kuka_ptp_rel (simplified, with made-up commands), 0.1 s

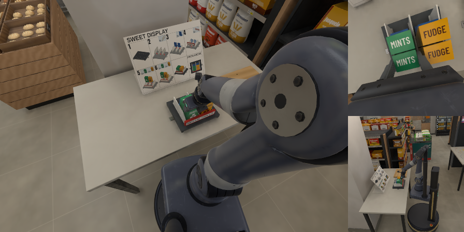R joints 5 4 126 14 30 -31, 369 1 964, 34 9 -93, 27 -96 1, 57. Torso joints 494. Base. Head -9 58. Camera 8 143 1505, 52 -8 -85, -16 -99 0

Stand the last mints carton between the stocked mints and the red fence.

PTP_REL {A1 -0.14, A2 -0.11, A3 0.11, A4 -0.09, A5 -0.02, A6 0.21}
GRIP(54.9)
